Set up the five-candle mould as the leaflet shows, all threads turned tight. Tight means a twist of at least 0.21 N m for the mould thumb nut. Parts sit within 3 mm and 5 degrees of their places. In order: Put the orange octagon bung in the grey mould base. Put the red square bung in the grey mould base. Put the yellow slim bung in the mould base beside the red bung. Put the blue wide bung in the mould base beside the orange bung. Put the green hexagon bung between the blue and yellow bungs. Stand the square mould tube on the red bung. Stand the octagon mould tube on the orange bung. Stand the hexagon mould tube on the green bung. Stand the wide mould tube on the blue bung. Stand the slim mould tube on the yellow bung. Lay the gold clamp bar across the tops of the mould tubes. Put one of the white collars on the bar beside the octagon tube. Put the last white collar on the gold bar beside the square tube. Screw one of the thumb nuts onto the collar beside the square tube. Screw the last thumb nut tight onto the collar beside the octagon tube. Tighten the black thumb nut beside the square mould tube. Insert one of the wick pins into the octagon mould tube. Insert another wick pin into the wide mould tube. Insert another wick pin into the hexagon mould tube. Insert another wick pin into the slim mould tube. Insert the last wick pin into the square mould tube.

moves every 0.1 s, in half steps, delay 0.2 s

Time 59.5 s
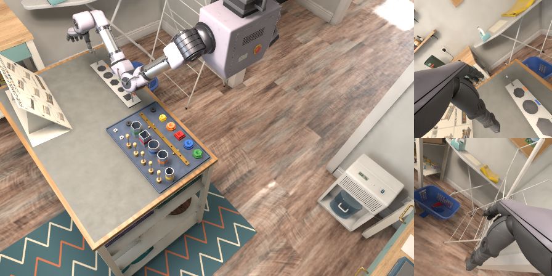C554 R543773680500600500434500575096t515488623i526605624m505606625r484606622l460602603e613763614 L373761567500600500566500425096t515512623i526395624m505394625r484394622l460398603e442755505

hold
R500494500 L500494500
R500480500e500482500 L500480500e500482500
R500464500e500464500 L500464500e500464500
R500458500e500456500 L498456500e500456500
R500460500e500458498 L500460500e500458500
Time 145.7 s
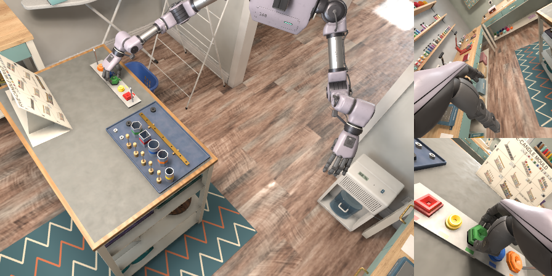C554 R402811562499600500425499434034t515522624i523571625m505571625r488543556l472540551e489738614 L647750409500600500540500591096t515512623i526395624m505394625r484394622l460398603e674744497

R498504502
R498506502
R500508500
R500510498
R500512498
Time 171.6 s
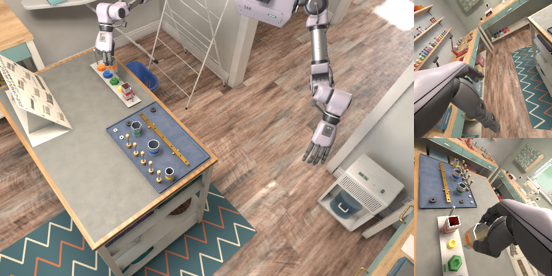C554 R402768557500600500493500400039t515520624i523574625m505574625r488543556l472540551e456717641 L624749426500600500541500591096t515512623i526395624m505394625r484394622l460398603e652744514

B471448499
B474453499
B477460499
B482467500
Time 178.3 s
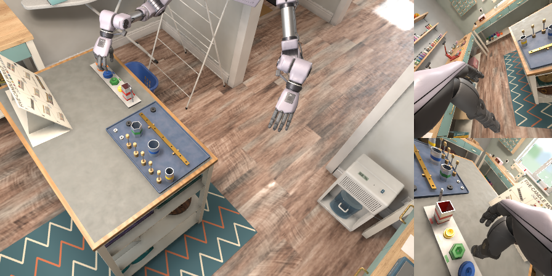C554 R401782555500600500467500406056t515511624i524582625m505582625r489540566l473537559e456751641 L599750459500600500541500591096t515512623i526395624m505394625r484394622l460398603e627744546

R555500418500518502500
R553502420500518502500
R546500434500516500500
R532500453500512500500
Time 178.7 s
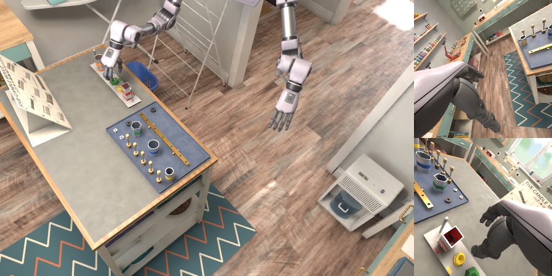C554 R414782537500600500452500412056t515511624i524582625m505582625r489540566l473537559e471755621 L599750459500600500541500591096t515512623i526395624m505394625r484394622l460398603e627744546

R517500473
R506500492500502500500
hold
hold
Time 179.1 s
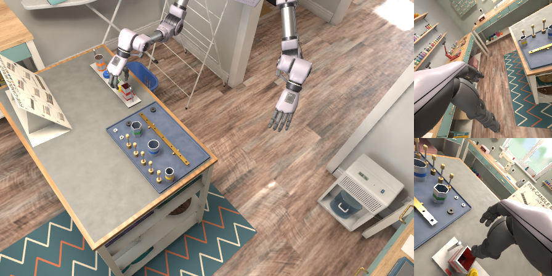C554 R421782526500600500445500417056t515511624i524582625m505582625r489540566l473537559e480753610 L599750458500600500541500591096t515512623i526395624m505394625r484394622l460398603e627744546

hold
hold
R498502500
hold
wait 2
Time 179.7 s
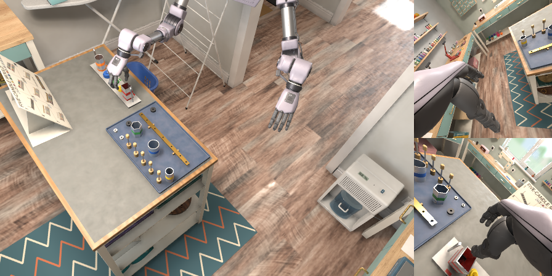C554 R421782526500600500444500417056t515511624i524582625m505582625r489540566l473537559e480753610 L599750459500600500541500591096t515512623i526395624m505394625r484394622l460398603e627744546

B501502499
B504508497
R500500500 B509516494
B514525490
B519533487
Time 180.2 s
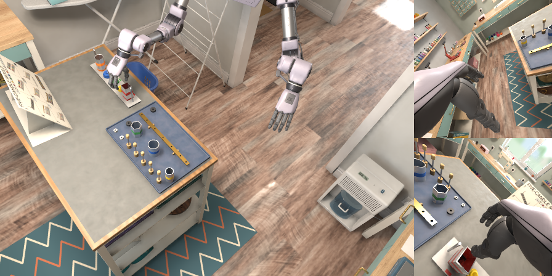C554 R421782525500600500444500417056t515511624i524582625m505582625r489540566l473537559e480753609 L599750457500600500542500591096t515512623i526395624m505394625r484394622l460398603e628744545

B523540484
B526546481
B529550479
B531553478
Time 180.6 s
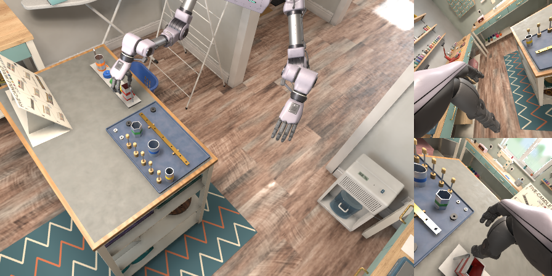C554 R426782518500600500441500419056t515511624i524582625m505582625r489540566l473537559e488753599 L601750443500600500545500589096t515512623i526395624m505394625r484394622l460398603e634744530

B533557477
B533558477
B533558477
B533557477
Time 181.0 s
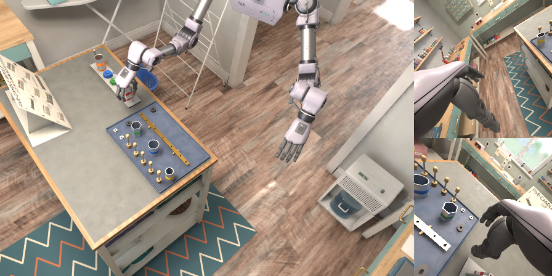C554 R434782505500600500436500424056t515511624i524582625m505582625r489540566l473537559e502753582 L604750419500600500551500586096t515512623i526395624m505394625r484394622l460398603e642744503

B532554477
B530550479
B527546481
B523541483
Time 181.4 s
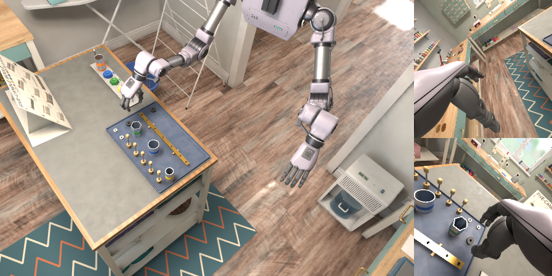C554 R442782490500600500430500428056t515511624i524582625m505582625r489540566l473537559e515753563 L605749392500600500557500582096t515512623i526395624m505394625r484394622l460398603e648744473

B519535486
B516528489
B511520492
B506511495
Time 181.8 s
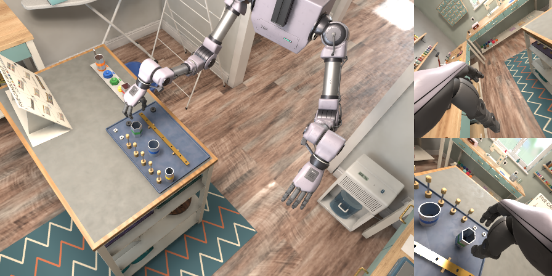C554 R446782480500600500427500432056t515511624i524582625m505582625r489540566l473537559e523753548 L604750373500600500561500579096t515512623i526395624m505394625r484394622l460398603e652744452

hold
hold
hold
hold
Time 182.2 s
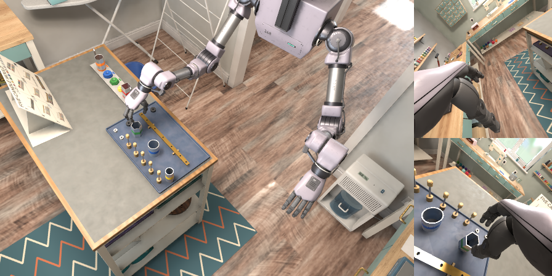C554 R448782476500600500425500433056t515511624i524582625m505582625r489540566l473537559e525753543 L603750367500600500563500578096t515512623i526395624m505394625r484394622l460398603e653744445

hold
R486526502
R476552503
R482552503
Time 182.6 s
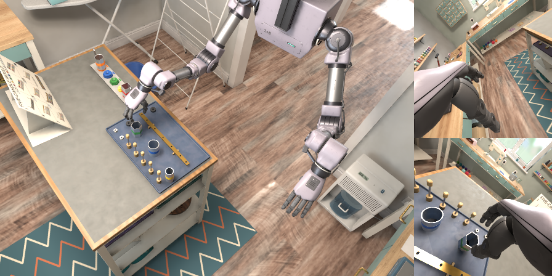C554 R447783477500600500425500433056t515511624i524582625m505582625r489540566l473537559e525753543 L603750367500600500563500578096t515512623i526395624m505394625r484394622l460398603e653744445

R492542500
R498528500
R500514500
R502506500
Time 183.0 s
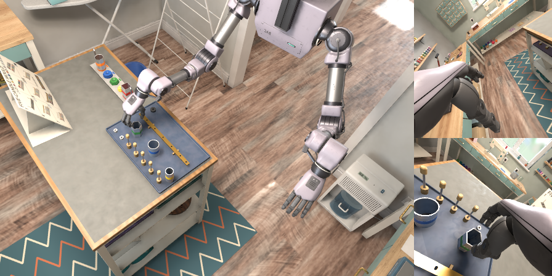C554 R444793477500600500425500433056t515511624i524582625m505582625r489540566l473537559e524753544 L603750367500600500563500578096t515512623i526395624m505394625r484394622l460398603e653744445

hold
R500500500
hold
R500504500
R500520500
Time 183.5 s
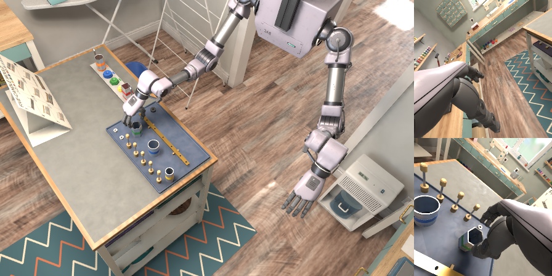C554 R444795477500600500425500433056t515511624i524582625m505582625r489540566l473537559e524753544 L603750367500600500563500578096t515512623i526395624m505394625r484394622l460398603e653744445

R500536500
R500538500
R498532498
R500520498
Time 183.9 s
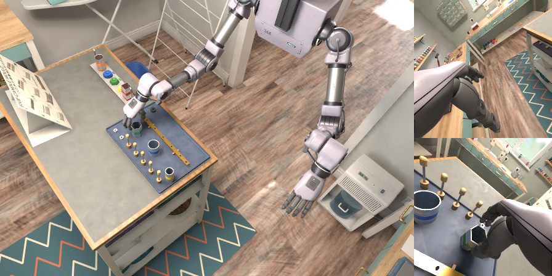C554 R444800477500600500425500433056t515511624i524582625m505582625r489540566l473537559e524753544 L603750367500600500563500578096t515512623i526395624m505394625r484394622l460398603e653744445

R500506500
hold
Rt500502500i500498500m500499500
Rt500505500i500495500m500495500
Rt500505500
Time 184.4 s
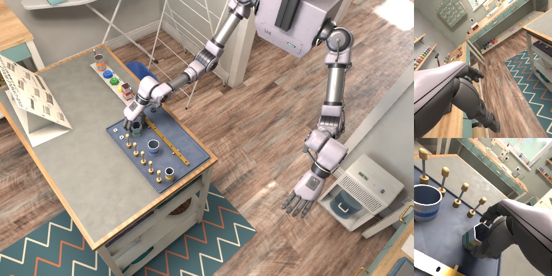C554 R444803477500600500425500433056t515511624i524582625m505582625r489540566l473537559e525753544 L603750367500600500563500578096t515512623i526395624m505394625r484394622l460398603e653744445

Rt500505500i500495500m500495500
Rt500504500i500495500m500495500
Rt500504500i500495500m500495500
Rt500499500i500501500m500495500
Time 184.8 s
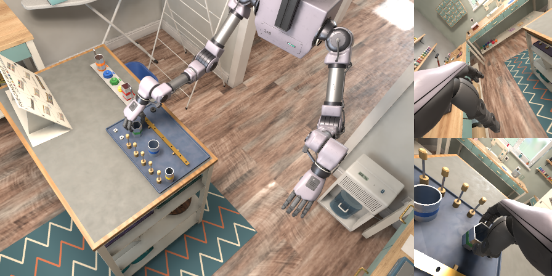C554 R444803477500600500425500433046t515516624i523577625m505577625r489540566l473537559e525753544 L603750367500600500563500578096t515512623i526395624m505394625r484394622l460398603e653744445

Rt500508499i500497499m500497499
Rt502525495i499489498m500491497r500500498l500500498
Rt503539487i499481496m500484494r500500497
Rt504541485i498480495m500481493r500500497l500500497
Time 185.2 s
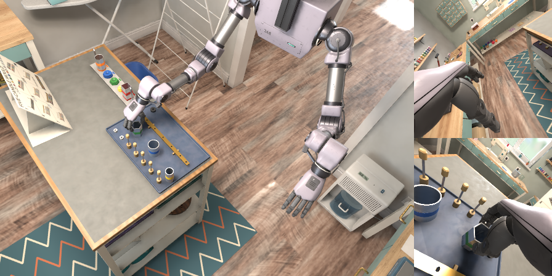C554 R444803477500600500425500433042t515517624i523575625m505574625r489540566l473537559e525753544 L603750367500600500563500578096t515512623i526395624m505394625r484394622l460398603e653744445

Rt505541484i498477494m500479492r500500497
Rr500500497l500500498
Rr500500497l500500498
Rr500501497l500500498
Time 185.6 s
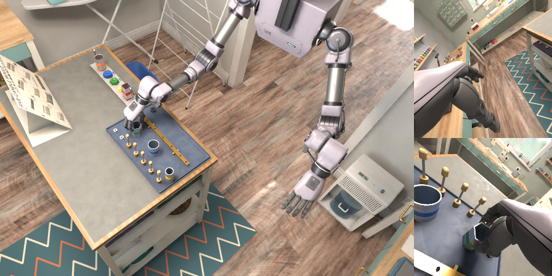C554 R444803477500600500425500433038t514520624i523574625m505574625r489540562l473537556e525753544 L603750367500600500563500578096t515512623i526395624m505394625r484394622l460398603e653744445

R500496500
R500472500r500501498l500501498
R500444500
R500418500r500501498l500501498
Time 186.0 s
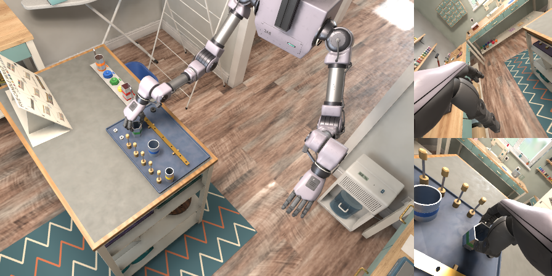C554 R444803477500600500425500433038t514520624i523574625m505574625r488541558l473537554e525753544 L603750367500600500563500578096t515512623i526395624m505394625r484394622l460398603e653744445

R500402500
R498394502
R492398510r500501499l500501499
R479418539
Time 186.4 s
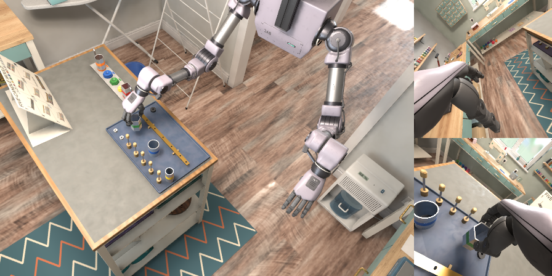C554 R444787477500600500425500433038t514520624i523574625m505574625r488542556l473539552e523753544 L603750367500600500563500578096t515512623i526395624m505394625r484394622l460398603e653744445

R466448567
R457474585
R453492594
R453500596
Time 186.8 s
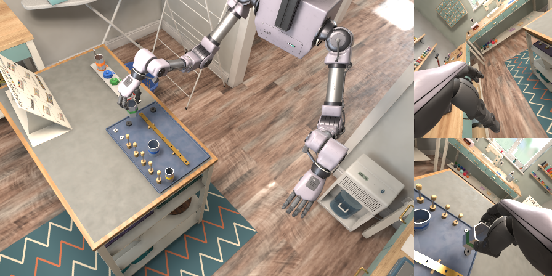C554 R440769485500600500425500433038t514520624i523574625m505574625r488543555l472539551e516750549 L603750367500600500563500578096t515512623i526395624m505394625r484394622l460398603e653744445

R453500596
R453500592500502500500
R453500596
R453498594
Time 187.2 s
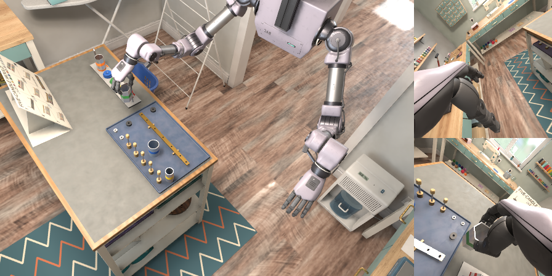C554 R430768506500600500425500433038t514520624i523574625m505574625r488543555l472539551e507748569 L603750367500600500563500578096t515512623i526395624m505394625r484394622l460398603e653744445

R453498592
R453500594
R453500596
R453500596
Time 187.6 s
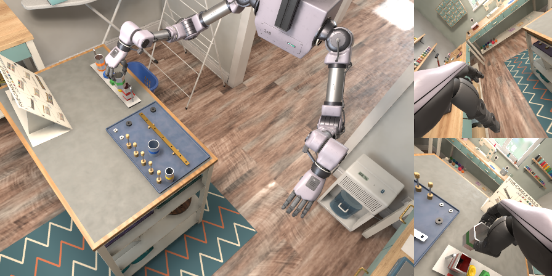C554 R419768526500600500425500434038t514520624i523574625m505574625r488543555l472539551e500741589 L603750367500600500563500578096t515512623i526395624m505394625r484394622l460398603e653744445

R453500596
R455502594
R457512587t507540484l500501500
R468544565
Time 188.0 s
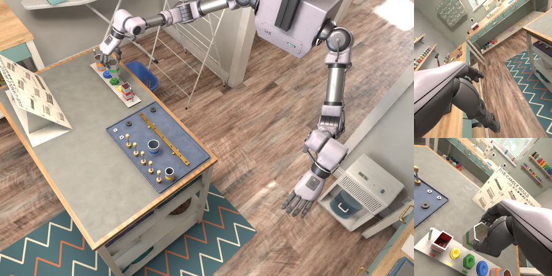C554 R409768548500600500425500434038t514520624i523574625m505574625r488543555l472539551e496729605 L603750367500600500563500578096t515512623i526395624m505394625r484394622l460398603e653744445

R481578537
R492596514
R498590502
R502566498
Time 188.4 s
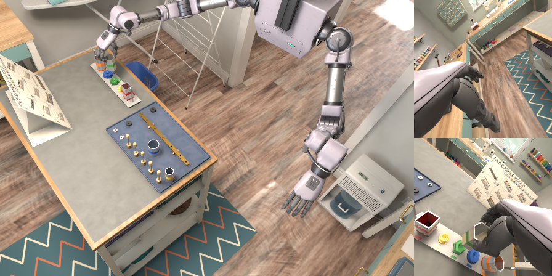C554 R402778562500600500425500434038t517520624i523574625m505574625r488543555l472540551e495727606 L603750367500600500563500578096t515512623i526395624m505394625r484394622l460398603e653744445

R502544498
R498526500t503540484
R498514498
hold
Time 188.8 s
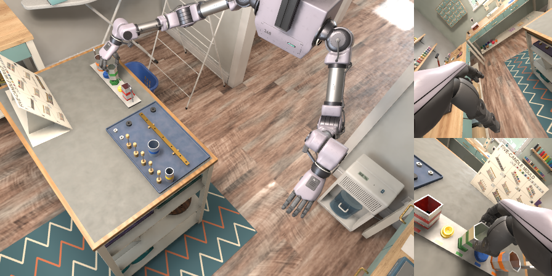C554 R402793563500600500425500434038t517520624i523574625m505573625r488543555l472540551e497733599 L603750367500600500563500578096t515512623i526395624m505394625r484394622l460398603e653744445

hold
hold
hold
R500504502498498498500
R500510502496496498500
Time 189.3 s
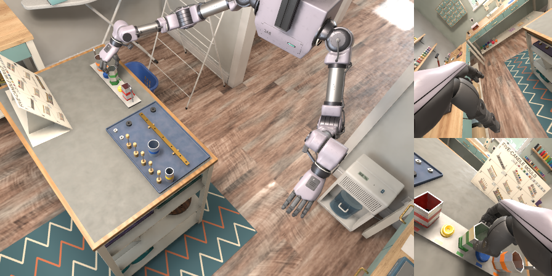C554 R401795562500600500425500434038t516520624i523574625m505574625r488543555l472540551e497733597 L603750367500600500563500578096t515512623i526395624m505394625r484394622l460398603e653744445

R500512500
R500514498
R500516500
R500516500
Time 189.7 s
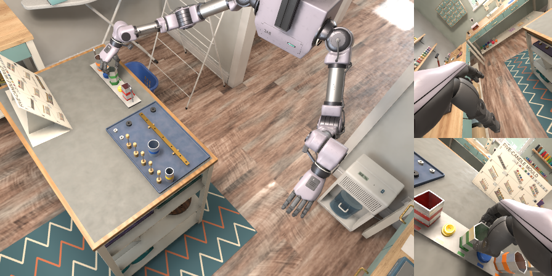C554 R402797562501600498426500433038t516520624i523574625m505574625r488543555l472540551e496733595 L603750367500600500563500578096t515512623i526395624m505394625r484394622l460398603e653744445

R500516500
R500514500
hold
hold
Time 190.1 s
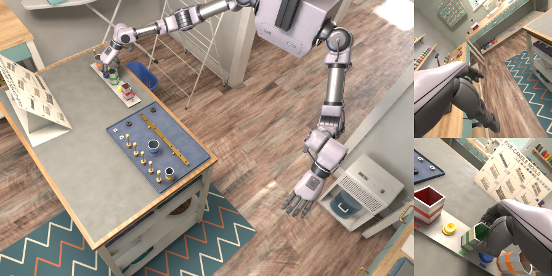C554 R401800562501600498426499433038t516520624i523574625m505573625r488543555l472540551e496733593 L603750367500600500563500578096t515512623i526395624m505394625r484394622l460398603e653744445

R504506502t503532490i499483496m500485495
R504500502t501511498i500494499m500495499
Rt500499500i500501500m500499500
R502500500m500501500
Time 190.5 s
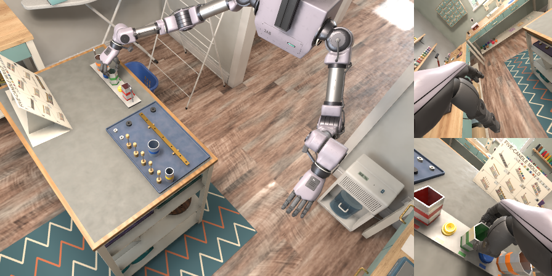C554 R401800562501600498426499433039t515520624i523573625m505573625r488543555l472540551e496733593 L603750367500600500563500578096t515512623i526395624m505394625r484394622l460398603e653744445

Rt500499500
Ri500501500m500501500
Rt500498500i500503500m500502500
Rt500493500i501506500m500507500r500499503l500499502
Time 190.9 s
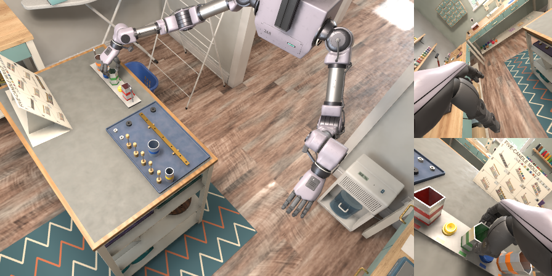C554 R402800562501600498426499433043t515517624i523575625m505575625r488543555l472540551e496734594 L603750367500600500563500578096t515512623i526395624m505394625r484394622l460398603e653744445

Rt500494500i501507500m500508500r500497506l500499504
Rt500497500i500504500m500505500r500498507l500499504
R500484500i500501500m500501500r500499506l500499505
R500458500t500501500i500499500m500498500r500500504
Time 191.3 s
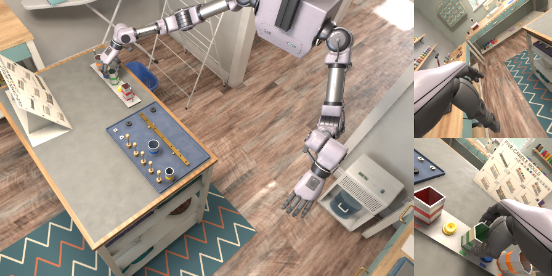C554 R402800562501600498426500433054t515512624i524581625m505581625r488541558l472539553e496734594 L603750367500600500563500578096t515512623i526395624m505394625r484394622l460398603e653744445

R502434494500498500500r500500503l500499503
R511418482500496500500t500499500i500500499m500499500l500499502
R527434455498492500500t500496500i500504500m500504500
R544468428498486498500
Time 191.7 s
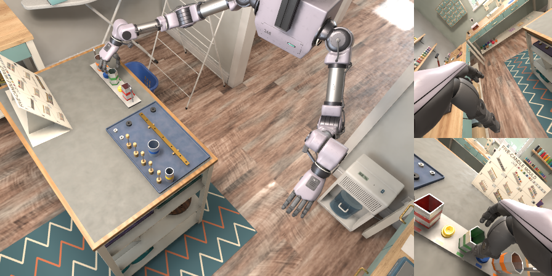C554 R402791562501600499426499432055t515512624i524582625m505582625r489540565l473538558e496732599 L603750367500600500563500578096t515512623i526395624m505394625r484394622l460398603e653744445

R553490410500482498500
R555498406500482500500
R553500406500482500500
R553502408500480500500
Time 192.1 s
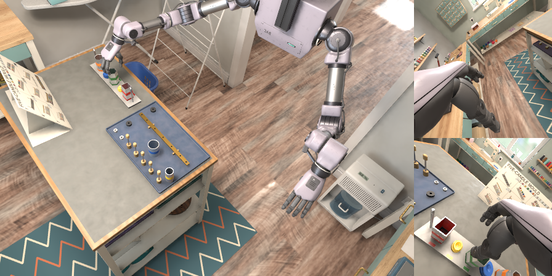C554 R410782548501600499433500426062t515508624i524585625m505585625r489541566l473538559e498733602 L603750367500600500563500578096t515512623i526395624m505394625r484394622l460398603e653744445

R555500406500480500500
R555500406500482500500
R553500408500482500500
R553500410500482500500
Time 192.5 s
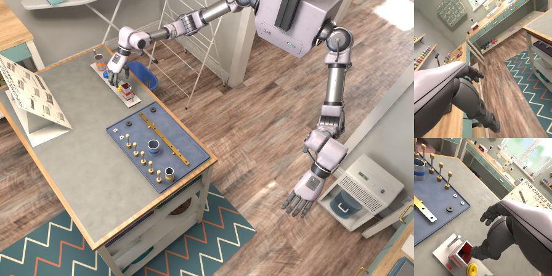C554 R422782527501600499445500417062t515508624i524586625m505585625r489541566l473538559e502742592 L603750367500600500563500578096t515512623i526395624m505394625r484394622l460398603e653744445

R555500406500480500500
R553500408500480500500
R553500408500482500500
R555500406500482500500
